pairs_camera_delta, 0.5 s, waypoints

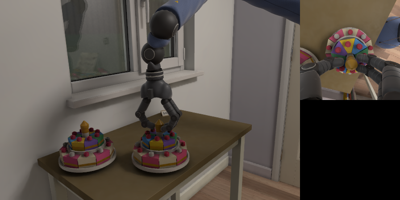R 31 102 859, 8 97 24, 90 3 -44, 29, tips 0 -27 159, 15 25 160, -15 25 160. Base. Camera 441, -4 -97 -25

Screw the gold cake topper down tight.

position x=+0 y=+0 z=-3 rotation rx=-2.8 ry=-57.8 rz=-15.1 grip=+1 thumb thumb_x=+0 thumb_y=+0 thumb_z=+0 index index_x=+0 index_y=+0 index_z=+0 middle middle_x=+0 middle_y=+0 middle_z=+0 | base forward=+0 left=+0 turn_left=+0.0
